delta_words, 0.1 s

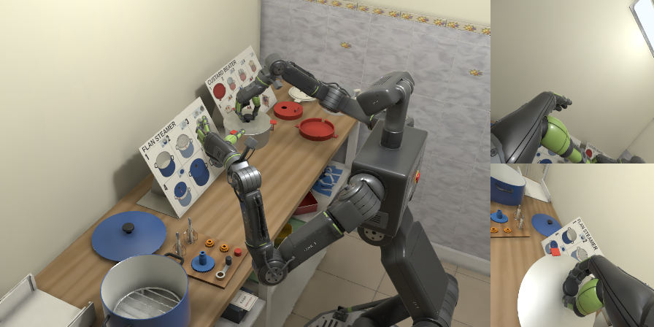R 19 1102 1835, 1 100 0, -98 1 -22, 17, tips 15 28 124, 23 63 125, 6 56 125, -10 43 56, -22 42 51. L -57 901 1449, 14 0 99, 96 24 -13, 96, tips 15 12 123, 21 -106 124, 4 -106 125, -13 -107 122, -28 -104 102. Base. Camera 1400, 1 58 81, 100 -1 0

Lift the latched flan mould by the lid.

R up 3 close 15t501521494i498489497m499491495r500500500l501499500 L right 0 B500500500
